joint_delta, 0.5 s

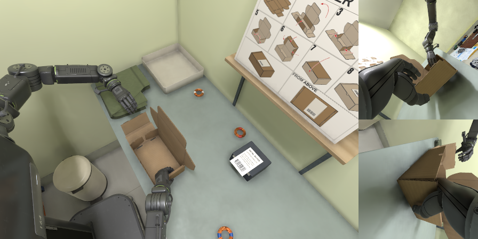R joints 40 37 -74 104 41 -35 -41, 479 -26 820, 59 3 -81, -10 99 -3, 7, tips 10 31 103, 18 50 104, 4 51 104, -11 49 102, -23 50 92. L joints 15 71 -33 88 149 -64 -110, 439 309 929, 24 -52 -82, -8 83 -55, 44, tips 12 -11 104, 17 -67 105, 3 -68 105, -11 -68 103, -23 -70 92. Torso joints 761. Base. Camera 418 -267 1650, 23 49 -84, 89 -45 -2

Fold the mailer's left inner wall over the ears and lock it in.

R506490494497484472500494t505527486i499487494m500494498r501495498l500501500 L447451531436530472442500t500500500i500501500m500500500r500500500l500501500 B500500500
